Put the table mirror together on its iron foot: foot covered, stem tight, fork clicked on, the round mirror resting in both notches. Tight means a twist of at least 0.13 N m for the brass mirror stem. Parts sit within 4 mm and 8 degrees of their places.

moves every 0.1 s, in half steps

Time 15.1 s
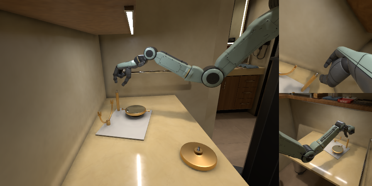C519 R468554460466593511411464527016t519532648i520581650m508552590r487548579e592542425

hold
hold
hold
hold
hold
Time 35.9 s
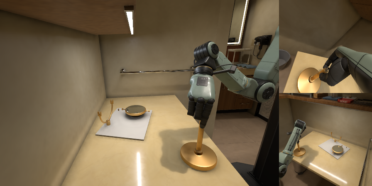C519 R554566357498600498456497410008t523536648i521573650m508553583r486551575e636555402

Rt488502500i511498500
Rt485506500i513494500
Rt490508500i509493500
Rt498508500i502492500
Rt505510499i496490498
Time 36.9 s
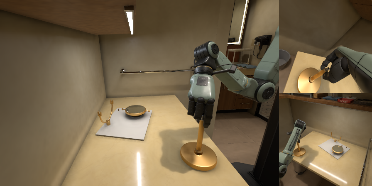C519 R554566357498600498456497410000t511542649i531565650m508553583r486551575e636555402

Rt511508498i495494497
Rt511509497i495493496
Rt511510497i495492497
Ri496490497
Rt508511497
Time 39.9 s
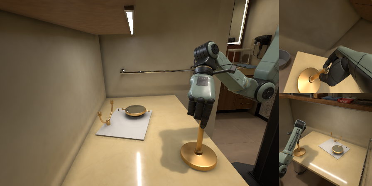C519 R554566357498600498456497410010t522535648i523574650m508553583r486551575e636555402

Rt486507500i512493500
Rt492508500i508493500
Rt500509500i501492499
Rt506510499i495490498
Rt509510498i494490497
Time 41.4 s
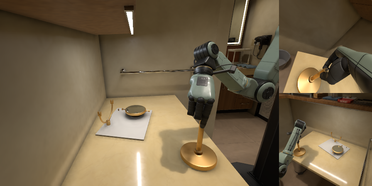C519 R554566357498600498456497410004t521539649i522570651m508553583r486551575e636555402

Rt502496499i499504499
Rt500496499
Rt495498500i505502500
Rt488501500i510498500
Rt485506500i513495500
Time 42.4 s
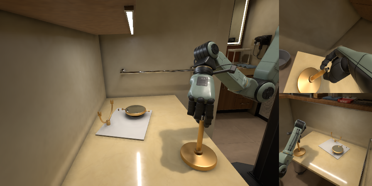C519 R554566357498600498456497410000t508544648i533564649m508553583r486551575e636555402

Rt509506499
Rt510506499i496494498
Rt510507498i496494497
Rt511507498i495494497
Rt511508497i495493496
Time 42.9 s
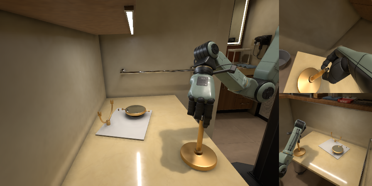C519 R554566357498600498456497410001t512541649i529567650m508553583r486551575e636555402

Rt511509497i495492497
Rt510510497i496491497
Rt509511497
Rt504500500i498500500
Rt503497499i499503499
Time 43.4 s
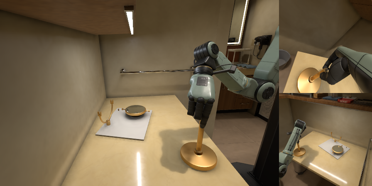C519 R554566357498600498456497410005t521538649i522571651m508553583r486551575e636555402

Rt501496499i499504499
Rt497497499i502503499
Rt491500500i508500500
Rt486504500i512496500
Rt487507500i512493500
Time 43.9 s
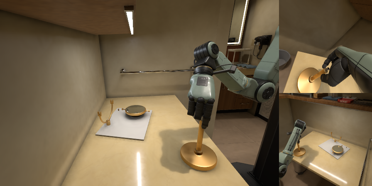C519 R554566357498600498456497410008t514536648i529573650m508553583r486551575e636555402

Rt493508500i506493500
Rt502509500i500492499
Rt507510499i495490498
Rt509510498i495490497
Rt509506499i496494498
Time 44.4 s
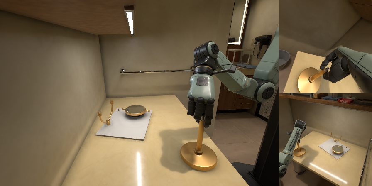C519 R554566357498600498456497410000t509544648i533564650m508553583r486551575e636555402

Rt509506499i496494498
Rt510506498i495494497
Rt511507498i495494497
Rt511508497i495493496
Rt511509497i495492496
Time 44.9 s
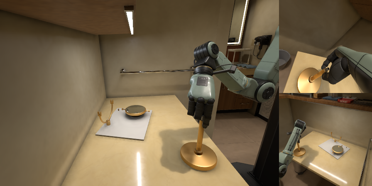C519 R554566357498600498456497410002t513540648i528568650m508553583r486551575e636555402

Rt511510497i496491497
Rt510511497i497490497
hold
Rt503499499i499501499
Rt502496499i500504499
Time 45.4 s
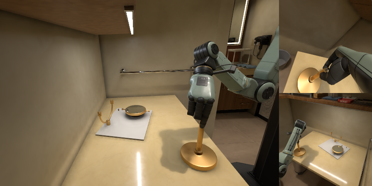C519 R554566357498600498456497410005t522538648i521571651m508553583r486551575e636555402

Rt499496500
Rt493498500i505502500
Rt487502500i511498500
Rt486506500i514494500
Rt490508500i509493500
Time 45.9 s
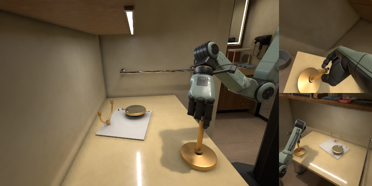C519 R554566357498600498456497410008t513536648i530573650m508553583r486551575e636555402

Rt498509500i502492499
Rt506510499i496490498
Rt509510498i494489497
Rt510507499i496494498
Rt509506499i496494498
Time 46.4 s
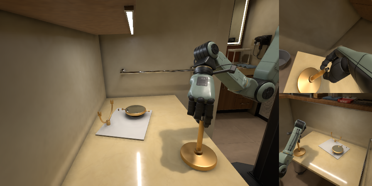C519 R554566357498600498456497410000t509544648i533564650m508553583r486551575e636555402

Rt510506499i496494498
Rt510507498i495494497
Rt511507498i495494497
Rt512508497i495493496
Rt511510497i495492497
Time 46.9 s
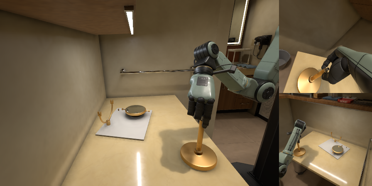C519 R554566357498600498456497410002t514540649i527569650m508553583r486551575e636555402

Rt510511497
Rt508511497i498490497
Rt504500499i499500499
Rt502497499i499503499
Rt501496499i499504499
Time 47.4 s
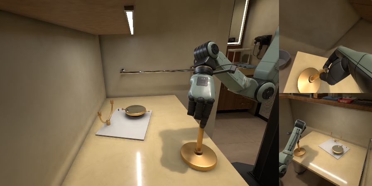C519 R554566357498600498456497410006t522537648i522572650m508553583r486551575e636555402

Rt496497500i503502500
Rt490500500i509499500
Rt486505500i513495500
Rt487507500i511494500
Rt495508500i505493500
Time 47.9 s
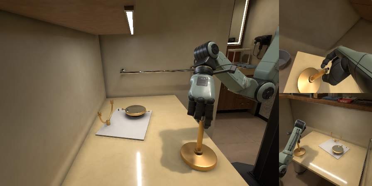C519 R554566357498600498456497410004t508539648i534570650m508553583r486551575e636555402

Rt503509500i498491499
Rt508511499i494489497
Rt510507499i495492498
Ri496494498
Rt509506498
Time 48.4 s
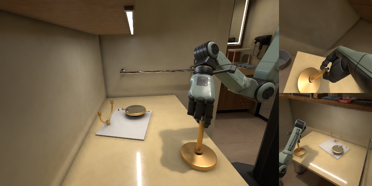C519 R554566357498600498456497410000t510543649i532565650m508553583r486551575e636555402

Rt510507498i496494497
Rt510508498i495494497
Rt511508497i494494496
Rt511509497i495492496
Rt511510497i496491497
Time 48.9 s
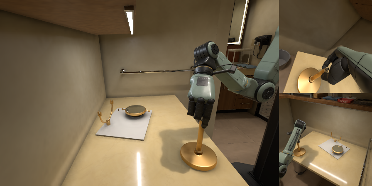C519 R554566357498600498456497410003t515540648i526569650m508553583r486551575e636555402

Rt509511497i498490497
Rt505511497
Rt503506498i500494498
Rt502499499i500501499
Rt502496499i499504499
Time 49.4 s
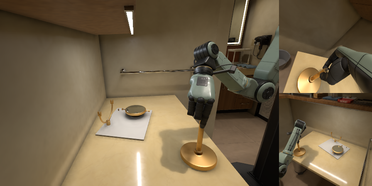C519 R554566357498600498456497410005t521538648i522571650m508553583r486551575e636555402

hold
Rt500497500
Rt499499500i501501500
hold
R500502500i500501500
Rt498501501i499502501m500499504r500499503
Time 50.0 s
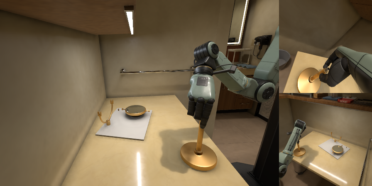C519 R554566357498600498456497410010t522535648i522574650m508553583r486551575e636555402

Rm499498505r500498504
Rt498498501m499499506r500498504
Rt499502500i500496500
Rt499505500i500493500
Ri501493500
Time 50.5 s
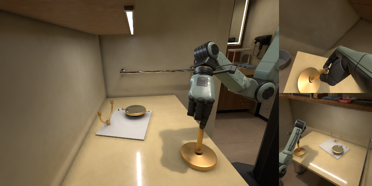C519 R554566357498600498456497410007t520536649i521573651m508552590r487548579e636555402

Rt500505500i501493500
Rt500503499i501495498m500500499
Rt500506498i501491497m500500497r500500498
Rt501509497i502490496m500500496r500500496
Rm500500496
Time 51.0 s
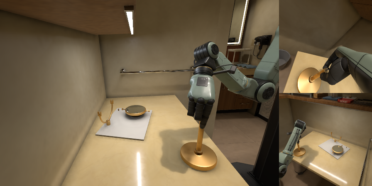C519 R554566357498600498456497410004t520538649i521570651m508552587r487549577e636555402

Rt501510498i502489497m500500496r500500496
Rm501500496r500500497
Rm501500496r500500497
Rm500500496r500501497
hold
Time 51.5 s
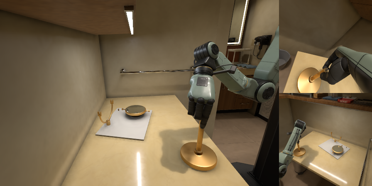C519 R554566357498600498456497410004t520539649i522570651m508552581r487549572e636555402

Rm500500496r500501497
hold
Rm500501497r500501497
hold
hold
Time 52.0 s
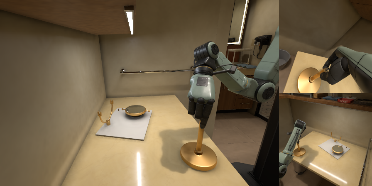C519 R554566357498600498456497410004t520539649i522570651m508553576r487551568e636555402

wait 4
Rt501507498i501493498m500500501r500500501
Rt500498500i500502500m500500502r500499502
Rt499495500i501505500m500500503r500499503
Rt495497500i505503500m500500503r500499503
Rt490501500i510499500m500500503r500500503
Rt487506500i512494500m500500503
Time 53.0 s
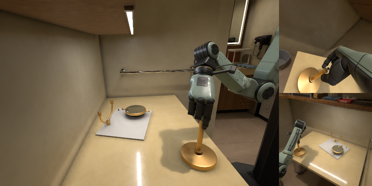C519 R554566357498600498456497410009t515535649i527574651m508553580r487549572e636555402

Rt489507500i510493500r500500502
Rt496508500i503493499m500500502
Rt504509499i497491498
Rt509510499i494489497r500500501
Rt510506500i495493499m500500501
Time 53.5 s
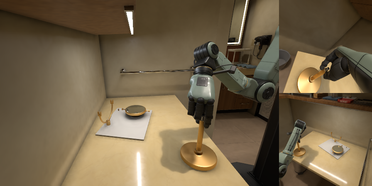C519 R554566357498600498456497410000t507545649i533563650m508553583r487549574e636555402

hold
Rt509505499i496495498r500500501
Rt510506498i496495497
Rt511506498i495495497m500500501
Rt511507498i494494497
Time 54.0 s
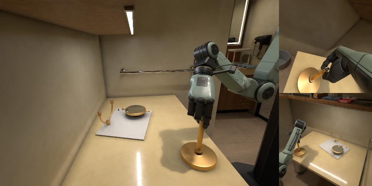C519 R554566357498600498456497410000t512541649i529568651m508553584r487549575e636555402

Rt511508498i494493497
Rt511509497
Rt510510497i498491497
Rt505500500i498501500
Rt503497500i499503500
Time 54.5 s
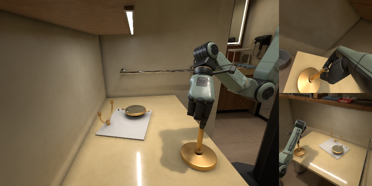C519 R554566357498600498456497410005t520538649i522572652m508553584r487549575e636555402

R502498500t502495500i499505500
Rt498497499i502503499
Rt491500500i508500500
Rt486505500i513496500
Rt486508500i513493500
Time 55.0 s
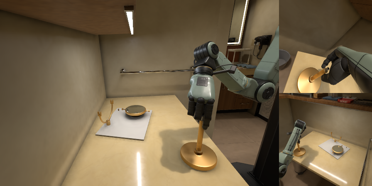C519 R554566357498600498456497410007t510537649i532572651m508553584r487549575e636555402

Rt493508499i507492499
Rt501509500i499491499
Rt507510499i494490498
Rt509509499i494490497
Rt508504499i496494498
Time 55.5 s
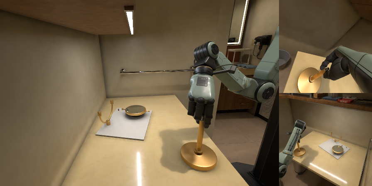C519 R554566357498600498456497410000t508546649i533563651m508553584r487549575e636555402

Rt508503499i496495498
Rt509504499
Rt510505499i495495498
Rt511506498i495494497
Rt512507498i495494497
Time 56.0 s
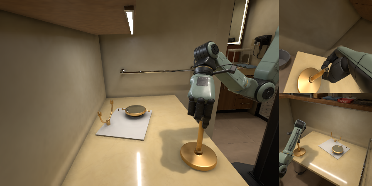C519 R554566357498600498456497410000t511541649i528568652m508553584r487549575e636555402

Rt511508497i495492496
Rt510510497i496491497
Rt508510497
Rt503498500i499502500
Rt502495500i500504500
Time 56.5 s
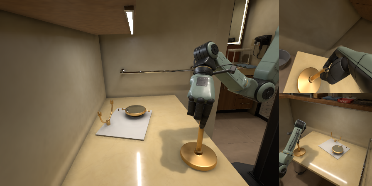C519 R554566357498600498456497410005t520539649i521571652m508553584r487549575e636555402

Rt500495500i501504500
Rt494498500i506502500
Rt488503500i511498500
Rt485507500i513493500
Rt489508500i509492500
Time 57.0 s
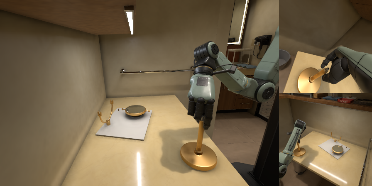C519 R554566357498600498456497410004t507539649i534571652m508553584r487549575e636555402

Rt497509500i502492499
Rt505510499i496490498
Rt509510499i494490497
Rt510505499i496494498
hold
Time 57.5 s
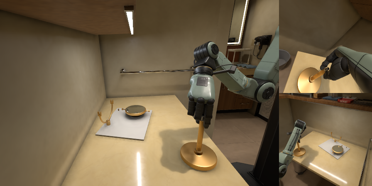C519 R554566357498600498456497410000t508544649i533564651m508553584r487549575e636555402

Rt510505499i496495498
Rt510505498i495495497
Rt511506498i495494497
Rt511507498i495493497
Rt511508498i495492497
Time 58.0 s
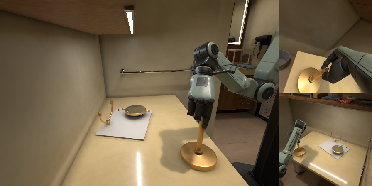C519 R554566357498600498456497410002t514540649i527569651m508553584r487549575e636555402

Rt510509497i495491497
Rt509510497i497491497
Rt505499500i498501500
Rt502496500i499504500
Rt501495500i500504500
